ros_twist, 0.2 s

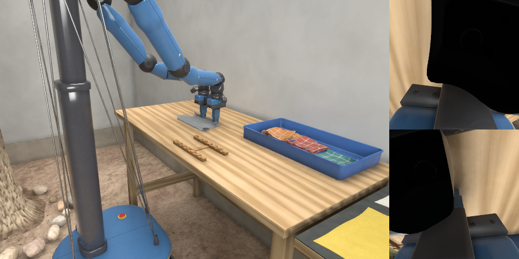R 585 -44 21, 0 0 -100, 100 -1 0, 2. L 583 72 20, 1 0 -100, -100 1 -1, 2. Base. Camera -340 -1231 478, 52 79 -32, 84 -55 1

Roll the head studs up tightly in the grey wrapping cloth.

right_twist: {linear: {x: 0.000, y: 0.000, z: 0.000}, angular: {x: 0.00, y: 0.00, z: 0.00}}
right_gripper: {position: 0.005}
left_twist: {linear: {x: 0.000, y: 0.000, z: 0.000}, angular: {x: 0.00, y: 0.00, z: 0.00}}
left_gripper: {position: 0.000}
cmd_vel: {linear: {x: 0.000, y: 0.000}, angular: {z: 0.00}}
